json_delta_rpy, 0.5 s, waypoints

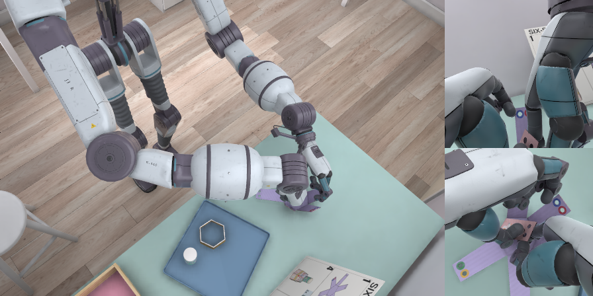R 690 66 857, -57 0 -82, 80 23 -56, 0, tips 44 96 117, 39 135 150, 7 50 80. L 780 119 872, 39 -45 -80, -89 1 -45, 28, tips 24 -25 133, 24 -92 135, 9 -54 93. Base. Camera 853 -400 1932, -31 35 -88, 68 73 6

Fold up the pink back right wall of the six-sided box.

{"right": {"position": {"x": -2.7, "y": 1.6, "z": -3.4}, "rotation": {"roll": -1.4, "pitch": 1.2, "yaw": 1.5}, "thumb": {"thumb_x": 1.0, "thumb_y": 0.8, "thumb_z": 0.8}, "index": {"index_x": -0.3, "index_y": -3.6, "index_z": 1.1}, "middle": {"middle_x": 0.0, "middle_y": 0.0, "middle_z": -0.1}}, "left": {"position": {"x": -9.4, "y": 35.8, "z": 24.4}, "rotation": {"roll": 1.1, "pitch": 9.6, "yaw": 5.2}, "grip": 0.32, "thumb": {"thumb_x": 1.1, "thumb_y": 10.5, "thumb_z": 6.0}, "index": {"index_x": 0.0, "index_y": -1.0, "index_z": 2.2}, "middle": {"middle_x": 0.0, "middle_y": 0.0, "middle_z": 0.1}}, "base": {"forward": -0.1, "left": -0.3, "turn_left": 0.0}}
